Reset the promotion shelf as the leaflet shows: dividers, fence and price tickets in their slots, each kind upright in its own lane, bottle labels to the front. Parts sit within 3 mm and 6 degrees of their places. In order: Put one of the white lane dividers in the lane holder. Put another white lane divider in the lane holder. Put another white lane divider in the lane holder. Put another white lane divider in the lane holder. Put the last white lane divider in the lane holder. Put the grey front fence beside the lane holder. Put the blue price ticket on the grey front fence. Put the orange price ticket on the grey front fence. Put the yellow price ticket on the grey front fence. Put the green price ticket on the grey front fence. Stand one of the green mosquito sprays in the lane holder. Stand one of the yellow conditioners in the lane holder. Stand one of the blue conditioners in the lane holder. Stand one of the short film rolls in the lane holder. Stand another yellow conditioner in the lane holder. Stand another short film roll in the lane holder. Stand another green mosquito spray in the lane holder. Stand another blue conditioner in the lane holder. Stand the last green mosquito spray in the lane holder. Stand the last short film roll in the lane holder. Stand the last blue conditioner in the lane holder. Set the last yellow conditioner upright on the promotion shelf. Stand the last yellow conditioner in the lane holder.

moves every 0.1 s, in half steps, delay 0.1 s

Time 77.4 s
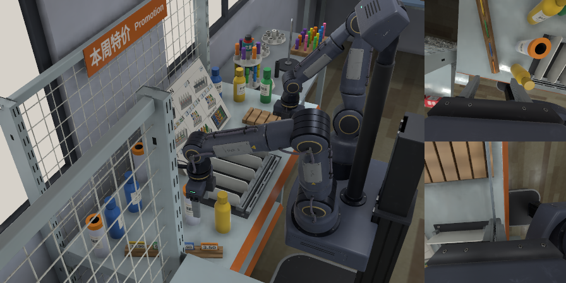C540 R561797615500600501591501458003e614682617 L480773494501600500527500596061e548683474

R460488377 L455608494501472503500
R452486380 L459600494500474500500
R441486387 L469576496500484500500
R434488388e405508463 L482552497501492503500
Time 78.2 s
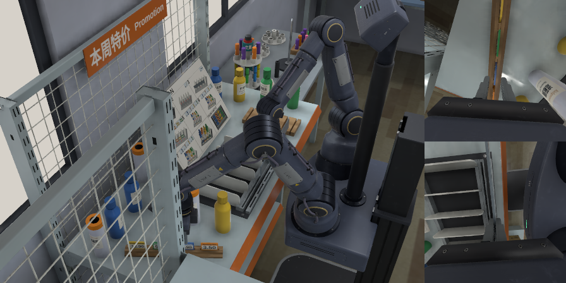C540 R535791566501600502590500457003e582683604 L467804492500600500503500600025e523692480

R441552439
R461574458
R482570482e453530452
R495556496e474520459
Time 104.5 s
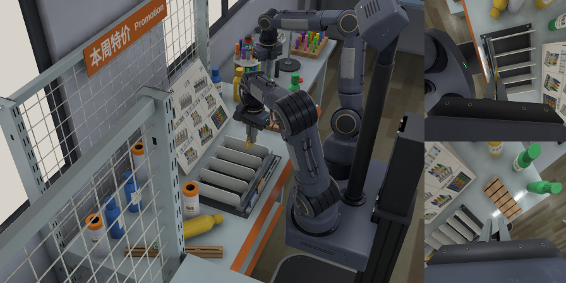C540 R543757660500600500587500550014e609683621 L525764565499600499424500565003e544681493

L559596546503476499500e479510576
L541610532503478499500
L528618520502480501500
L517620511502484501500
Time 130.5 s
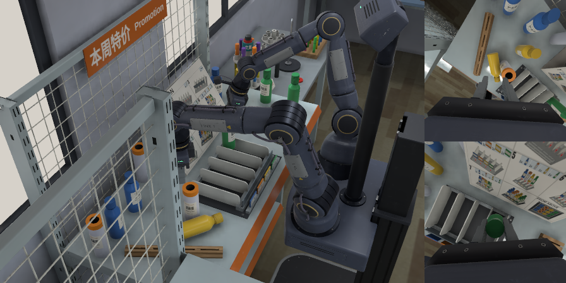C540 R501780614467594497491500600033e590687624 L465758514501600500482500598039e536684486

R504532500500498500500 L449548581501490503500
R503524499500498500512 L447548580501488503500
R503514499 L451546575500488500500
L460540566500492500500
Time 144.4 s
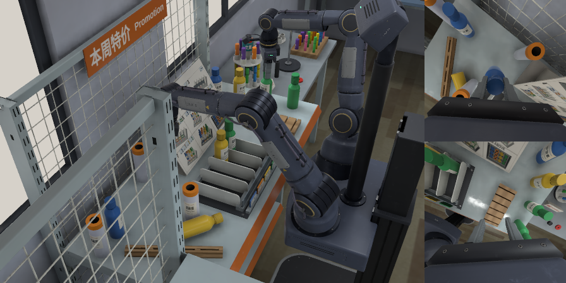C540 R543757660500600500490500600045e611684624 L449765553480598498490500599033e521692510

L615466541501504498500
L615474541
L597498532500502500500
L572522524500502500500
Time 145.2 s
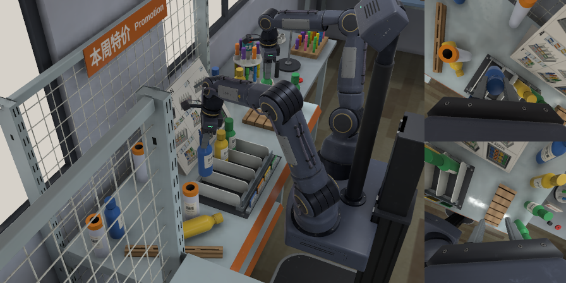C540 R543757660500600500490500600045e611684624 L482768565480598499493500600033e537683506

hold
hold
L497526497500502500500
L495556496
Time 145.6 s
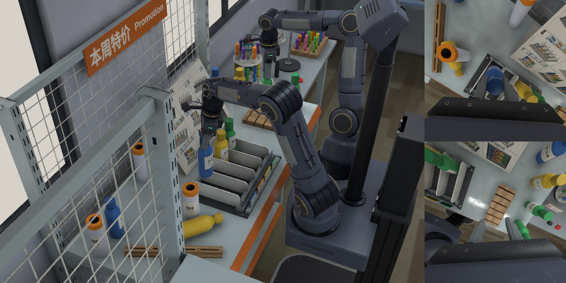C540 R543757660500600500490500600045e611684624 L481769565480598499493500600033e537683506

L498568495500502500500
L502564496
L502550496
L501536498500500500512
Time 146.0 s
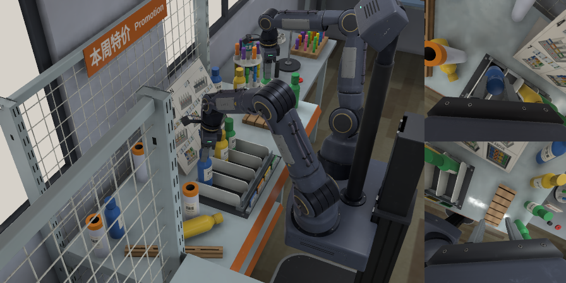C540 R543757660500600500490500600045e611684624 L481784565480598499495500600033e533685511

L501516498
hold
hold
hold
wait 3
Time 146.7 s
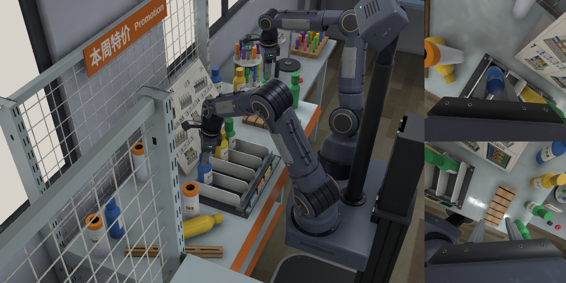C540 R543757660500600500490500600045e611684624 L481787565480598499495500600033e531686513

hold
hold
hold
hold
L507472499
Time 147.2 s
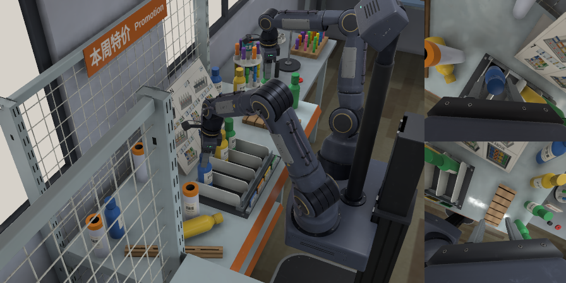C540 R543757660500600500490500600045e611684624 L481787565480598499495500600045e532686513

L512444496500500500533
L508428486500506500500
L497430471500516500500
L478444443499532497500
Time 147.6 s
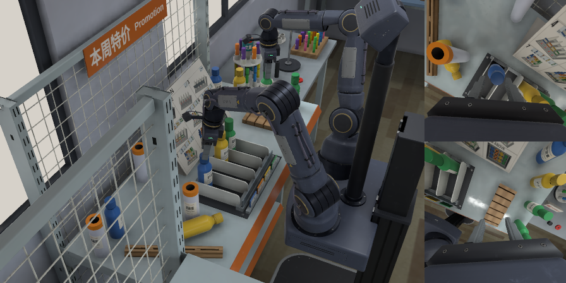C540 R543757660500600500490500600045e611684624 L482775563480598500498500600053e535684508

L460462420500548496500
L446484406499560493500
L441496397498568495500
L437506396498572495500
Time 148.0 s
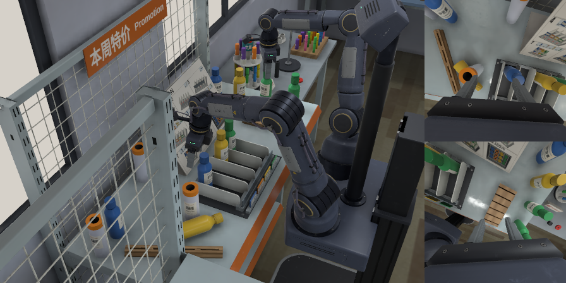C540 R543757660500600500490500600045e611684624 L472769545485599506536500593078e536683494

L439512397495572496500
L439514397495572496500
L437514396495572496500
L440512399494570498500
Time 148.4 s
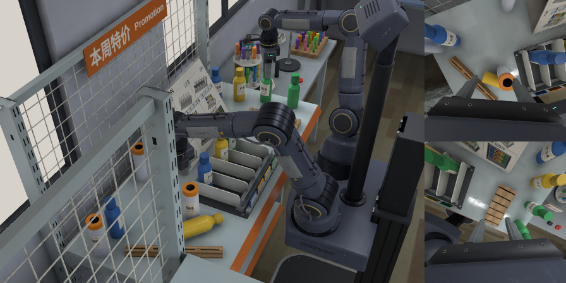C540 R543757660500600500490500600045e611684624 L458771523493599510579499561078e531687486

L438512394494572500500
L439512397494572500500
L437514396494572500500
L436514393493572501500
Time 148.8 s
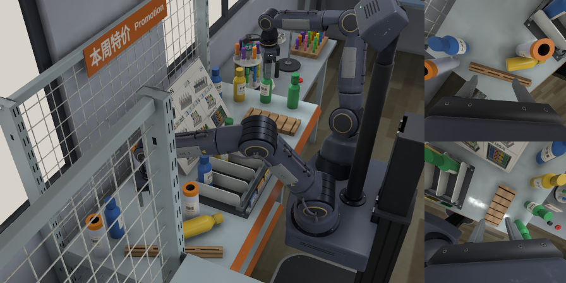C540 R543757660500600500490500600045e611684624 L444774500500600507599499511078e520693482

L436514398492570503500
L437520396492572503500
L436528398495570502500
L443542407497560503500
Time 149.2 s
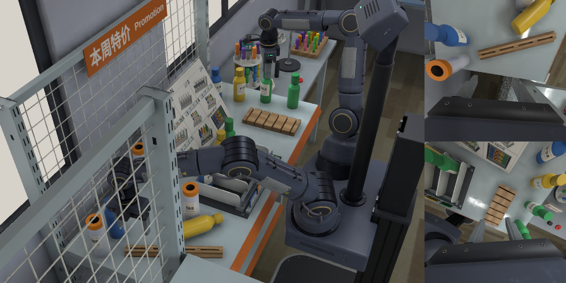C540 R543757660500600500490500600045e611684624 L430779477502600502591499459078e508705477

L454552424496546505500
L471552451497530503500
L487542479
L498522495499504502500
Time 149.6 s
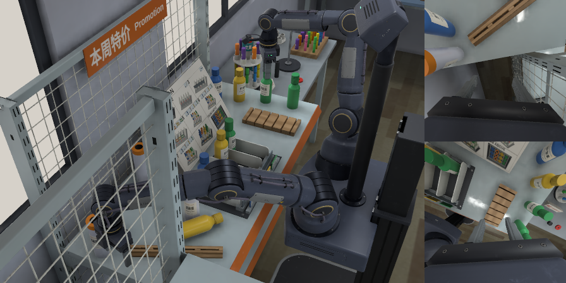C540 R543757660500600500490500600045e611684624 L421790463501600500575499434078e498721473

L502506501
L502498501
hold
L501494503500496500500
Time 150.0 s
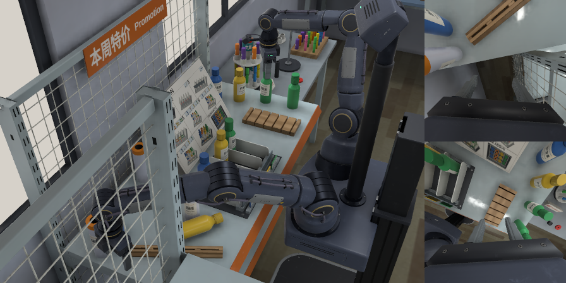C540 R543757660500600500490500600045e611684624 L421792462500600500574500433078e498722472

L502476510503484499500
L504456517505468498500
L505452530509450495500
L504460543511436494500
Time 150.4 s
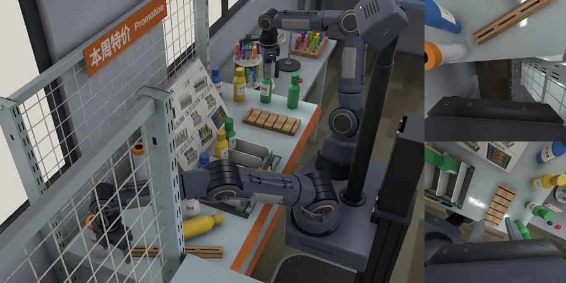C540 R543757660500600500490500600045e611684624 L421785465501600503585500448078e498722473

L502472548513430495500
L498474551514428497500
L494476552515428500500
L488476549514428502500
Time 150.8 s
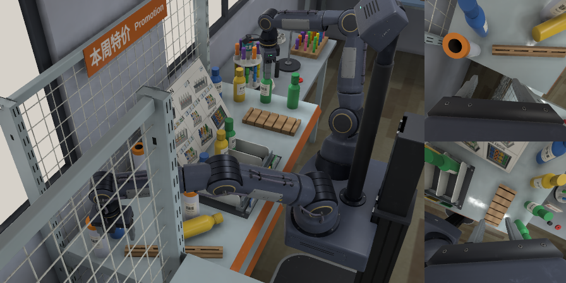C540 R543757660500600500490500600045e611684624 L420780474501599513600500492078e498720476

L476476546514428504500
L468476541514430504500
L462478534513430505500
L457482530511428509500
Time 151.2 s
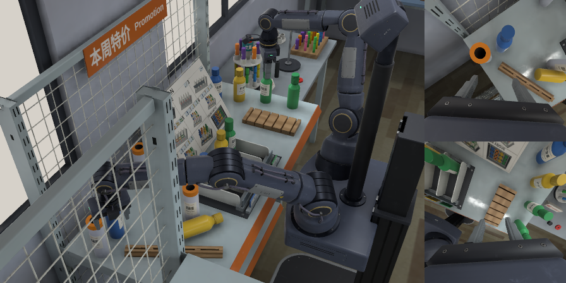C540 R543757660500600500490500600045e611684624 L414775485488597521586500551078e499716478

L454492526511428511500
L456506523510432513500
L464520518507446509500
L476526510504466506500
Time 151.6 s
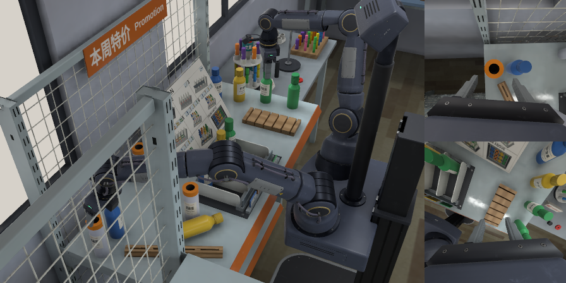C540 R543757660500600500490500600045e611684624 L404775491470594517549500587078e500714483

L488520504
L497506501499496502500
hold
hold
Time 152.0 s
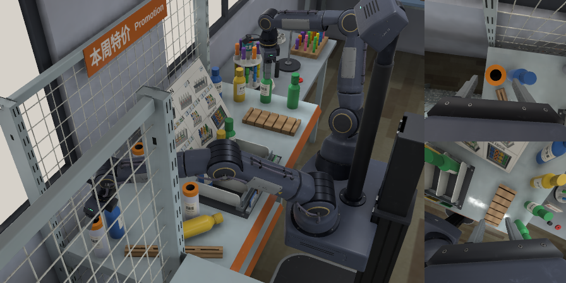C540 R543757660500600500490500600045e611684624 L401778492466593514539500592078e499715485

L494520504
L486542507
L482550508
L484542506
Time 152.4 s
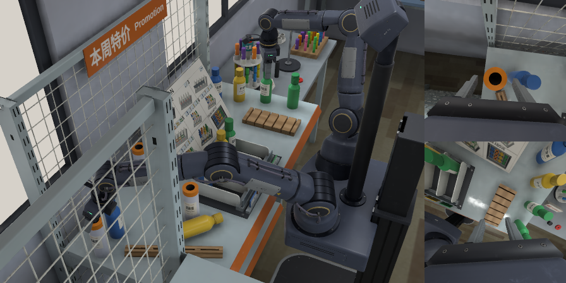C540 R543757660500600500490500600045e611684624 L399784493467593514539500592078e497717486

L494524504
L500506500501500503500
L503498499
L504498500500500500460
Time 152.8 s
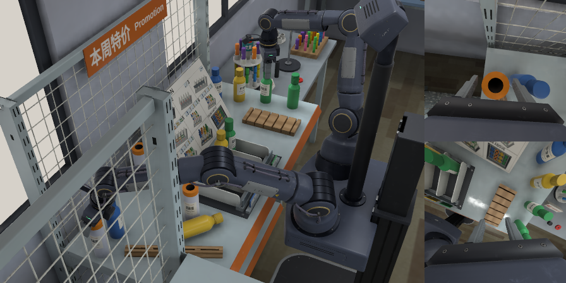C540 R543757660500600500490500600045e611684623 L397789494466593515539500592078e494721486

L502498501500500500460
L502498501500500500460
L502498501500500500460
L503498499500500500460
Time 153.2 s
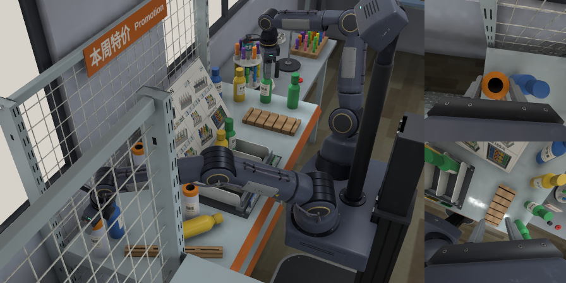C540 R543757660500600500490500600045e611684624 L397789494466593515539500592050e494721486

L503498499500500500490
L503498499500500500490
L503498499500500500490
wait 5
R496494514500502500513 L502470501
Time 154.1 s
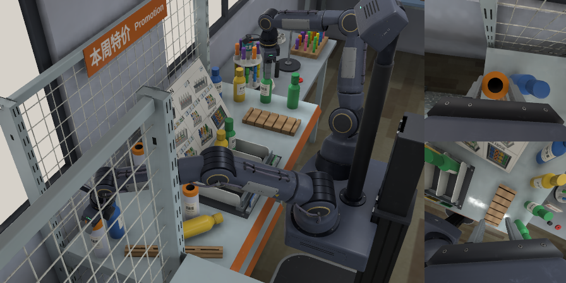C540 R543757660500600500490500600045e611684624 L397789494466593515539500592050e494721486

R490492530499502502500 L504438502500498500500
R479506556500504506500 L506406502499492502500
R469522580501506509500 L510388502500482500500
R459536598500508511500 L518376503500468500500
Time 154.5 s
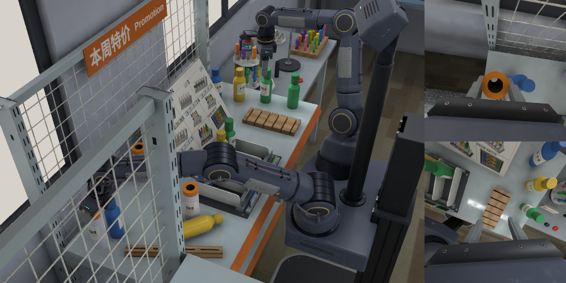C540 R539757669497600500493500600058e607685626 L397774494465593513535500594050e496718487

R455544607499510513500 L530378506500456500500
R457546610500510515500 L547384511500452500500
R455544609502510516500 L563392515500452500500
R456542605503510514500 L580408520500452500500
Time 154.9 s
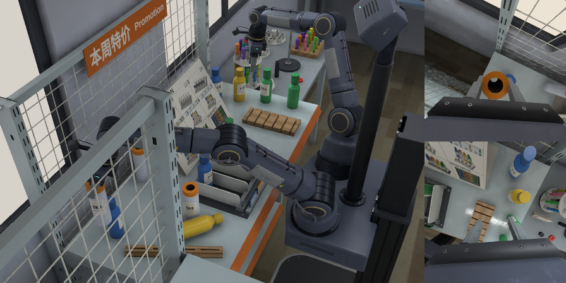C540 R529767692488599499500501600058e595694638 L405749496463593501503500600050e503708492

R458542595501508513500 L595426527500450500500
R469534569501504509500 L605448529501452498500
R479528545502502505500 L617460531501450498500
R490512518 L615474535501452498500
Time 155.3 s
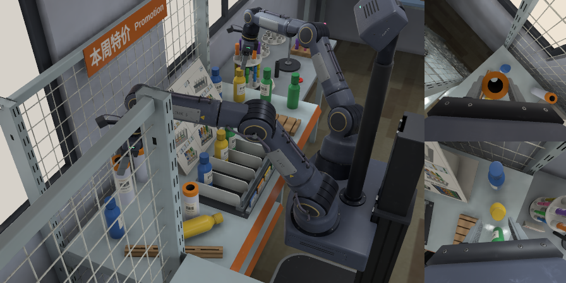C540 R521776711481598500504501600058e584709651 L426734502465593488467500594050e521691496

L619478543500450500500
R501498498 L611482551499452497500
R501498498 L606480562501452498500
L599480574501450498500
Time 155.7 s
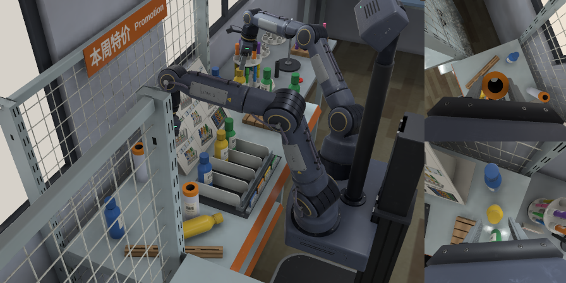C540 R520777712480598501505500600058e582712652 L450729512472593476435500576050e538683495

L595478583501452498500
L582476590499462497500
L571474599501472498500
L560476605500484500500
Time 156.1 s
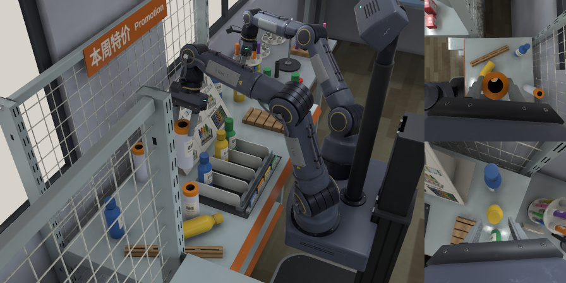C540 R520777712480598501505500600058e582712652 L469724530481593468414500551050e543681501

L555478612
L548486613
L543498611
L538524600
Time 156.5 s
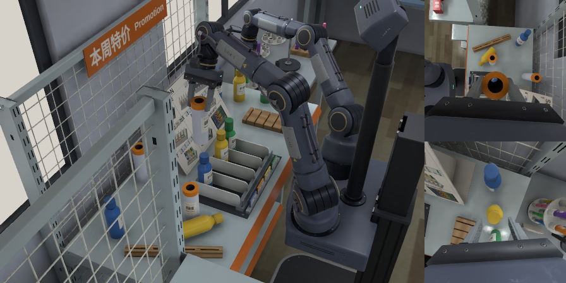C540 R520777712480598501505500600058e582712652 L479720552482593467412500547050e543683516

L533550587
L528576574
L523598559
L516610539
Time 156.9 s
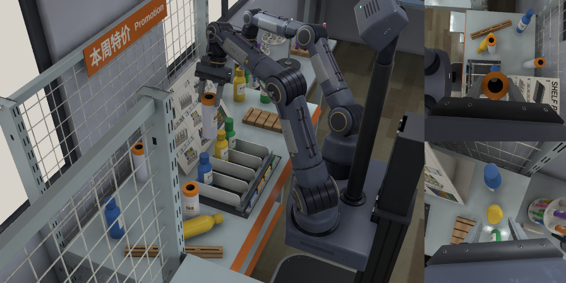C540 R520777712480598501505500600058e582712652 L487734574483593467412500547050e543687529

L512612524
L509614515
L505604509
L503580503
